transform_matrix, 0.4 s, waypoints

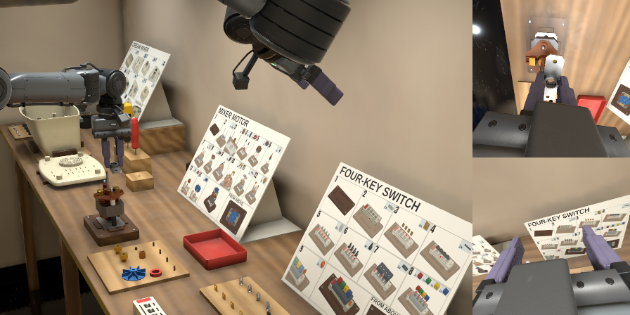R 471 -281 476, 74 -15 -65, -28 -95 -9, 94. L 386 340 197, 0 0 -100, 93 -36 0, 23. Base. Camera -417 -1061 720, 63 72 -31, 75 -66 0
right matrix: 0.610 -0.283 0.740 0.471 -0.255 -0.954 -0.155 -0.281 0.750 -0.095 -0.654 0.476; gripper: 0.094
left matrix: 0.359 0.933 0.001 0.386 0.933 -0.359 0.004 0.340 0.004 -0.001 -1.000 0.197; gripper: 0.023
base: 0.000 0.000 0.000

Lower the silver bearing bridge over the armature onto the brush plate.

right matrix: 0.609 -0.283 0.741 0.471 -0.255 -0.954 -0.155 -0.281 0.751 -0.094 -0.654 0.476
left matrix: 0.261 0.965 0.002 0.369 0.965 -0.261 0.003 0.349 0.004 0.001 -1.000 0.190; gripper: 0.012
